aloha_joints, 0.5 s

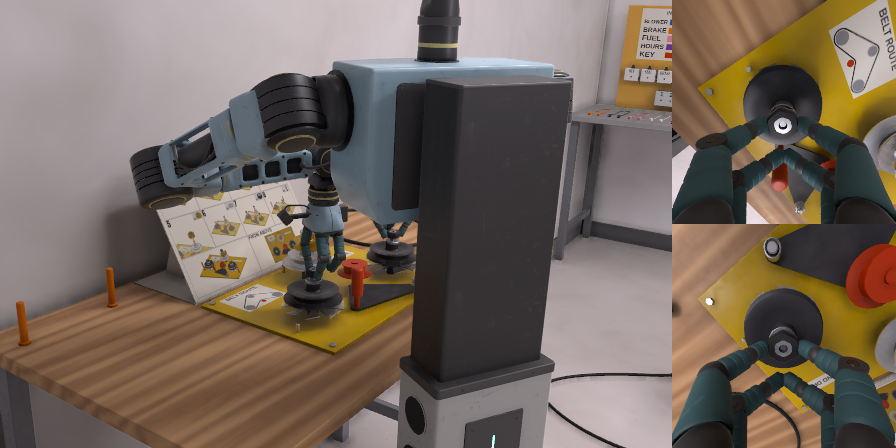R joints 84 43 -103 103 81 -74 -24, 456 -160 108, 0 0 -100, 9 100 0, 25, tips 18 -21 130, 19 20 131, -19 5 126, -19 -6 126. L joints 56 39 -86 132 -122 94 90, 288 82 108, 0 0 -100, 100 -1 0, 24, tips 19 19 130, 19 -21 130, -19 -5 126, -19 5 126. Torso joints 780. Base. Camera -892 616 608, 86 -41 -30, -42 -91 2
[0.976, 0.680, -1.494, 2.303, -2.123, 1.649, 1.576, 0.22, 0.019, 0.019, 0.130, 0.019, -0.021, 0.130, -0.019, -0.005, 0.126, -0.019, 0.005, 0.126, 1.465, 0.750, -1.806, 1.790, 1.419, -1.284, -0.413, 0.22, 0.018, -0.021, 0.130, 0.019, 0.020, 0.131, -0.019, 0.005, 0.126, -0.019, -0.006, 0.126, 0.780, 0.000, 0.000, 0.000]

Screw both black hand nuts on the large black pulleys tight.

[1.147, 0.734, -1.680, 2.374, -2.077, 1.529, 0.488, 0.09, 0.019, 0.004, 0.125, 0.019, 0.003, 0.121, -0.019, 0.002, 0.122, -0.019, -0.003, 0.122, 1.428, 0.832, -1.771, 1.867, 1.385, -1.306, 0.811, 0.09, 0.019, -0.003, 0.124, 0.019, -0.007, 0.119, -0.019, -0.006, 0.120, -0.019, 0.005, 0.121, 0.780, 0.000, 0.000, 0.000]
